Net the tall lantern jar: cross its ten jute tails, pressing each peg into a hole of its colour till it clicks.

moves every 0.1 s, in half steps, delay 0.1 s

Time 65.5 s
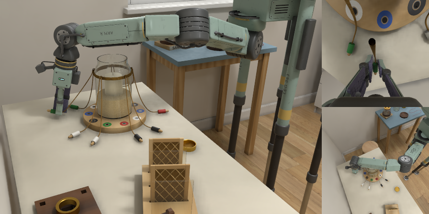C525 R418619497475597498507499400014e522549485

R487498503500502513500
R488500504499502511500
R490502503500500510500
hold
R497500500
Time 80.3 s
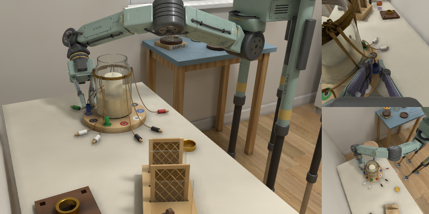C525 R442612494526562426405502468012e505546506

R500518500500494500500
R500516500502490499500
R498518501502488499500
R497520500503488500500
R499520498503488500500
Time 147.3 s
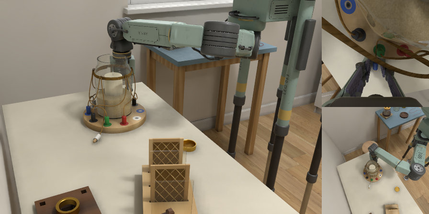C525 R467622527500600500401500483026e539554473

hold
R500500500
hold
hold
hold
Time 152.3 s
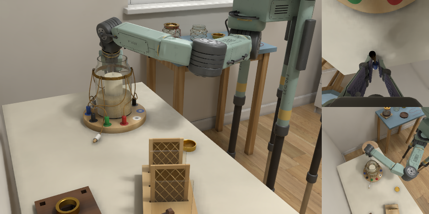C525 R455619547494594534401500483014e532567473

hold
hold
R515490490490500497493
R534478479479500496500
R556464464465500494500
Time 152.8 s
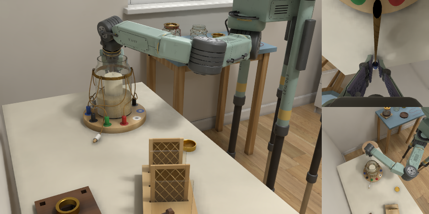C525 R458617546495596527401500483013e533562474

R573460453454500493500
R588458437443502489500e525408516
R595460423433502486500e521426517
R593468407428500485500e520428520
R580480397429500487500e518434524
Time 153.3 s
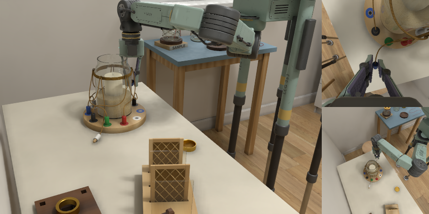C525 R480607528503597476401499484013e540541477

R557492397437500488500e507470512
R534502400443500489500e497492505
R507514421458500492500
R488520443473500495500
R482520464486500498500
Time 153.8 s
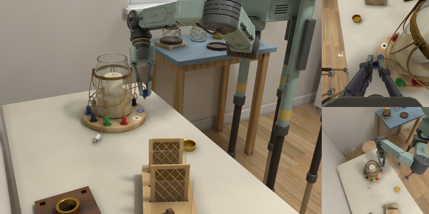C525 R487608508510579440401500484013e540537479

R484516480492500499500
R490510490
hold
hold
hold
hold
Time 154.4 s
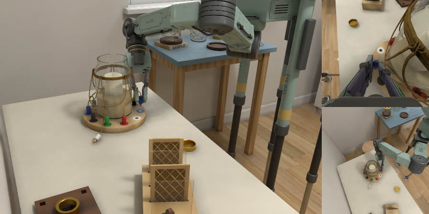C525 R484610504511576436401500484013e537538480

R498506497495500497500
R495512491488500494500
R496514488
R499512488
R501510494
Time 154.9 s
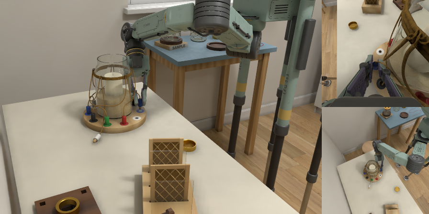C525 R484613502513572432401502484013e534539481

R501510502500502500500
R501512504500512500500
R501518504502524499500
R502518503504530499500
R502520503504526499500
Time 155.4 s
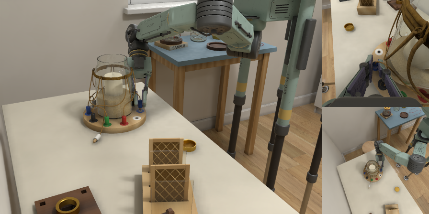C525 R484614502502571429400501498013e536538480

R501518502503506498500
R500516500503484498500
R498516501503472498500
R498516501504474499500
R500516500503494500500
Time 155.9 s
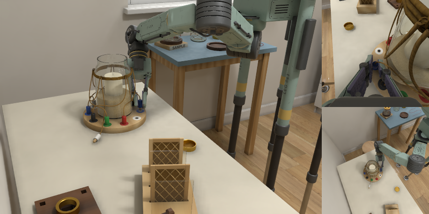C525 R484615502510571430401502488013e533539481

R501514502503516500500
R503514500503528500500
R503514500504526499500
R501514502503506498500
R501516502503484498500
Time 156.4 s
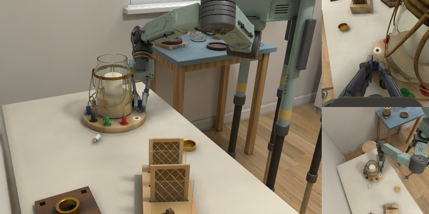C525 R484615502499571430400501502013e537538480

R500516503503474498500
R498516501503472498500
R500516500504482499500
R500516500
hold
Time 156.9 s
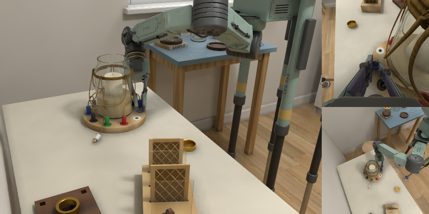C525 R484615502512571431401502485012e533540482

hold
R500510500
R500504500
R500502500
hold
R500500500500500500500
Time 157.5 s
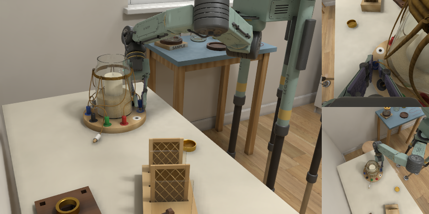C525 R484615502512572431401502485012e533540481

hold
hold
R501502502
R500504500
R500506500
R500508500
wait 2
R500506500
hold
R501506502
R502506499
hold
R500506497
hold
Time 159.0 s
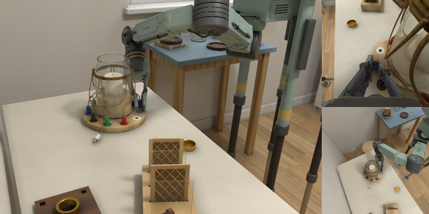C525 R484615502512572431401502485012e533539481

R499506498
R497506500
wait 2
R498506501
R497506502
R500506503
hold
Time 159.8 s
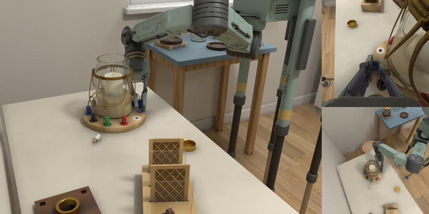C525 R484615502512571431401502485012e533540482

R501506504
R502506503
R504506502
hold
R504506499
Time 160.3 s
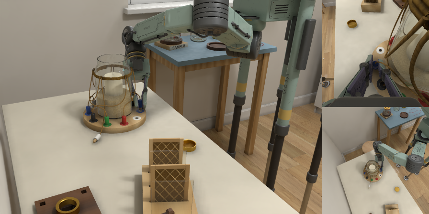C525 R484615502512571431401502485012e533539481

R505506496
hold
R505506493
R504506492
R501506492
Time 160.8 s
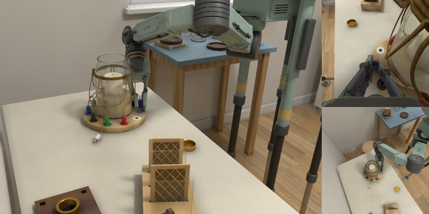C525 R484615502512572432401502485012e534539481

R499506493
R496508495
R493506498
R493506501
R494506502
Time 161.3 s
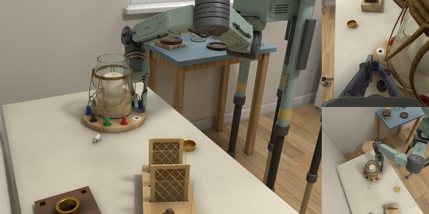C525 R484615501513572431401503485012e534540481

R495506504
R495506507
R495506509
R493506511
R494506515
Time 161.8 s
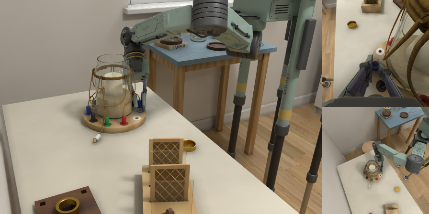C525 R483615501513570430401503484013e532540482

R496506511
R501506502
R503506498
R503506498
hold
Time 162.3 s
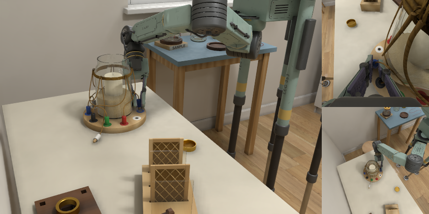C525 R483615503512572431401502485012e532540482

R502506496
R502506499
R504506499
hold
R507506499
hold
R510506500
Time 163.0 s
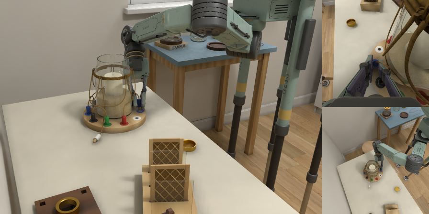C525 R483615503511572431401501485012e532539482

R510506500
R509506498
R508506497
hold
R503506495
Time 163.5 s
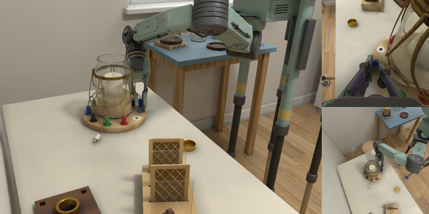C525 R484615503512572431401502485012e533539482

R502506493
R499506493
hold
R497506490
R497506487
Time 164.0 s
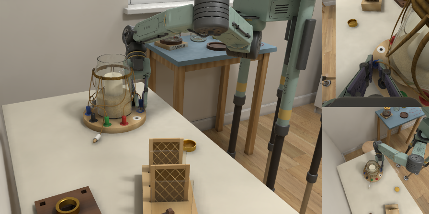C525 R484615503512572432401502485012e533539481

R496506488
hold
R496506498
hold
R494506499
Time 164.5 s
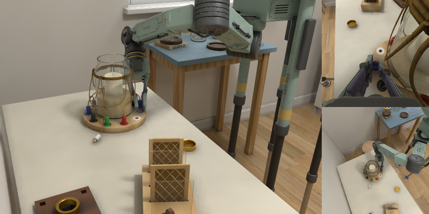C525 R484615501513572431401503485012e534539481

R494506499
R493506501
R493506501
hold
R496506501
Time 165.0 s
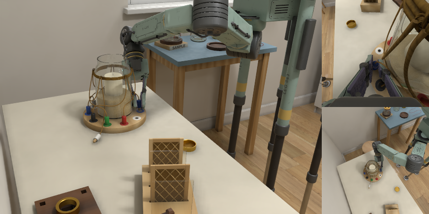C525 R483615502513572431401503485012e533540482

R495506504
hold
hold
R498506504
hold
R498506507
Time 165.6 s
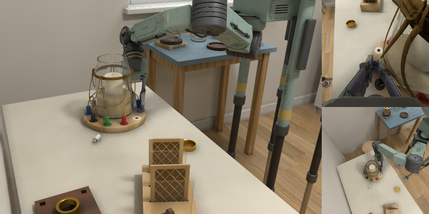C525 R482615502512571431401502485012e532540482

R499506508
R499506508
hold
R501506504
R502506503
R504506502
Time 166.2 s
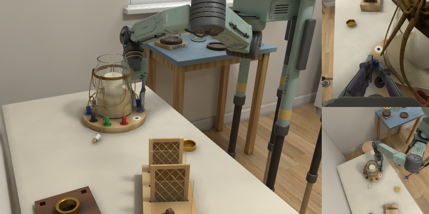C525 R482615503512571431401502485012e531540483

R505506503
R507506505
R508506507502498499500
R509506505
R508506501
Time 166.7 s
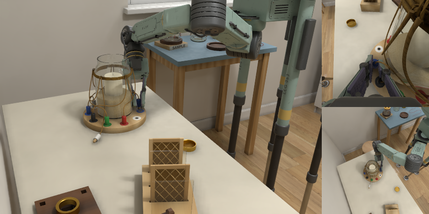C525 R483615504512571431401501484012e531539483

R508506501
R507506499
R508506497
hold
R508506494
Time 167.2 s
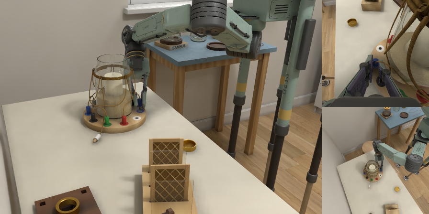C525 R484615504512572431401501484012e532539482

R507506492
hold
R501506494
hold
R498506494
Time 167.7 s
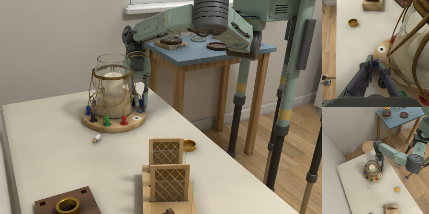C525 R485615503513572432401502484012e533539482

hold
R499506493
hold
R499506493
hold
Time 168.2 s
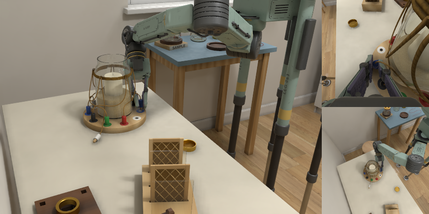C525 R484615502513572432401502484012e533539482

R499506493
R499506493
R499506493
R497506492
hold
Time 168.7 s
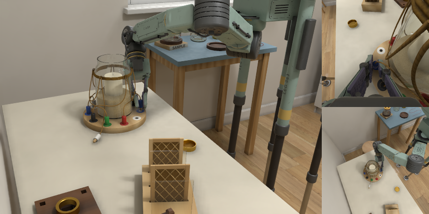C525 R484615502513572432401502484012e534539481

hold
R498506497
R495504497
R495506497
R495506497
R496506498
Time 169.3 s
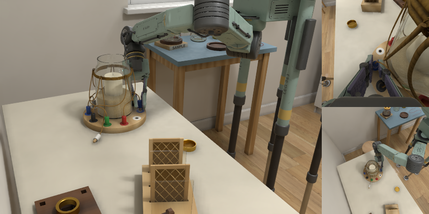C525 R484615501513572431401502484012e533539481

R494506499
R494506499
R493506501
R494506502
R497506502
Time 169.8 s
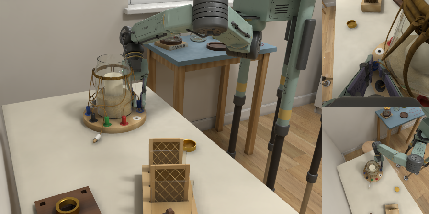C525 R483615501513572431401502484012e533539482

R497506502
R497506505
hold
R497506505
R497506505
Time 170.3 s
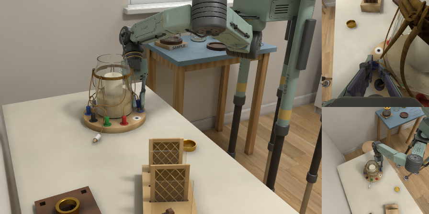C525 R482615502513571431401502484012e532540482

hold
R498506504
hold
R501506504
R501506507
R499506508
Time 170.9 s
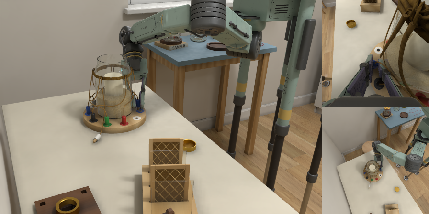C525 R482615502513571431401502484012e531540483

R501506507
R502506506
hold
R502506503
R504506502
R507506505
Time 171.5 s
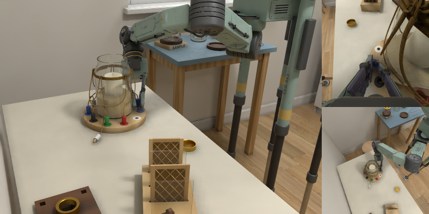C525 R482615503512571431401502484012e531540483

hold
R508506504
R508506504
R510506503
hold
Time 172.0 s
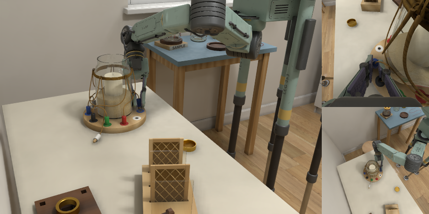C525 R483615504512571431401501484012e531539483

R507504499
R508506497
hold
R506506495
R505506493
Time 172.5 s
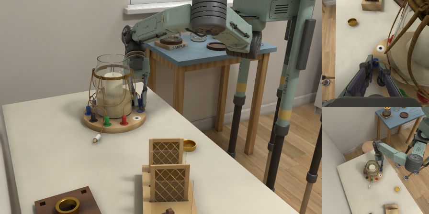C525 R484615504512572431401502484012e532539482

hold
R503506495
R502506493
hold
hold
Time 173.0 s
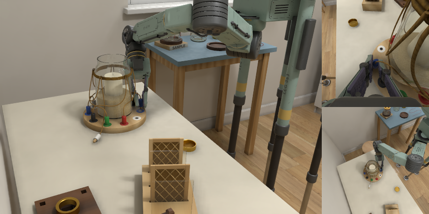C525 R484615503512572432401502484012e533539482

hold
R502506493
hold
hold
R501506494
R499506493
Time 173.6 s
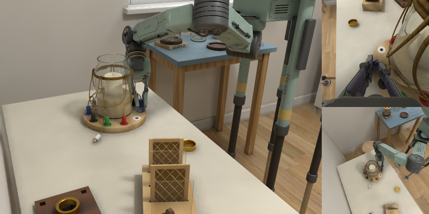C525 R485615503513572432401502484012e533539482

hold
R501506494
R499506493
hold
R498506494
R498506494
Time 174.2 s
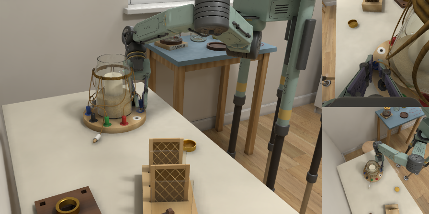C525 R485615502513572432401502484012e534539481

R497506492
hold
hold
hold
R499500498
R499500496
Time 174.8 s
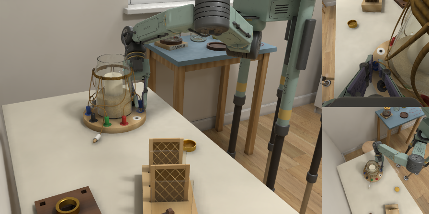C525 R484615501513572432401502484012e534539481

R499498496
R499498496
R499498496
R498500494
R498504497
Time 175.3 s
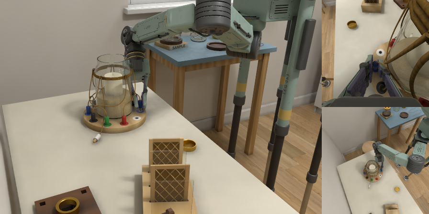C525 R484615500513572431401502484012e534539481

R499508498
hold
R500506500
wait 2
R500504500
R500502500
R501500502
R501498504
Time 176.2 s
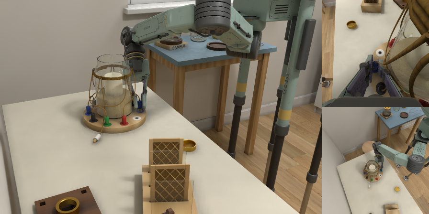C525 R484615500513572431401502484012e534539481

hold
R500500503
R501502502
hold
R500502500
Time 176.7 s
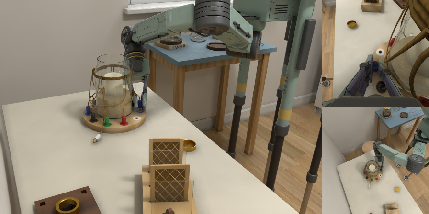C525 R484615501513572431401502484012e534539481

hold
hold
R500500500500500500510
R500500500500500500504
hold
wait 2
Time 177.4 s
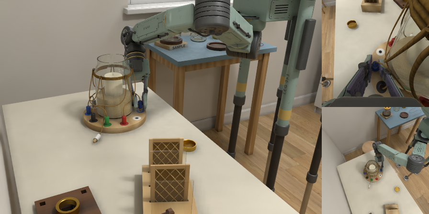C525 R484615501513572431401502484017e534539481

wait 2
R500496500
R500492500
R500490500
R500492500
hold
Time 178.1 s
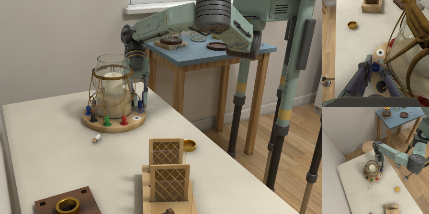C525 R484613501513572431401502484017e535538481

hold
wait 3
R500496500
R500488500
R500486500500500500490
hold
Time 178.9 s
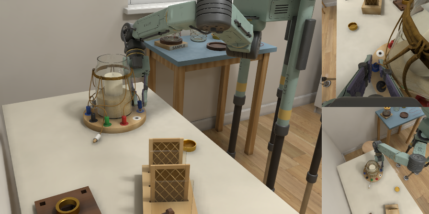C525 R484612501513572431401502484017e535537482

hold
hold
hold
hold
R500502500500506500500
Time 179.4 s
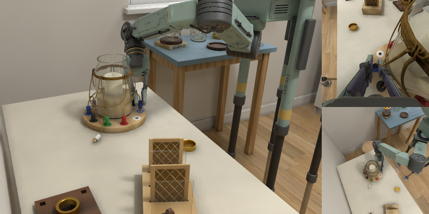C525 R484611501513572431401502484013e535537482

R500508500500518500500
R500510500500526500500
R501508502500530500500
R500508500
R500506500502496499500
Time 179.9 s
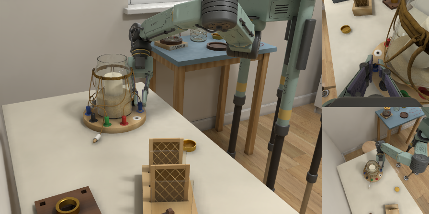C525 R484613501500571430400502503012e539535480

R500508500503476500500
R498508501501470502500
R498508501
R500510500502506499500
R500510500503522500500
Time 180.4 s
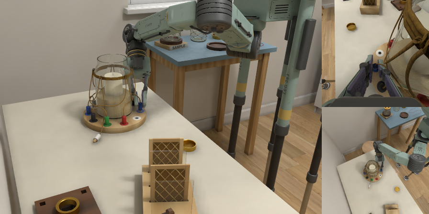C525 R484613501510571430401502488012e535537482

R500512500503528500500
hold
R498510501502496499500
R498510501502478499500
R498512501500472500500
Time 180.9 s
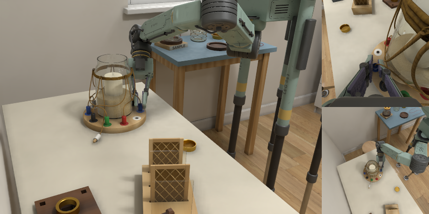C525 R484614501503571430400502498012e538536480

R498512501501476502500
hold
R498510501503496500500
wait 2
R498506501
R498502501503500500510
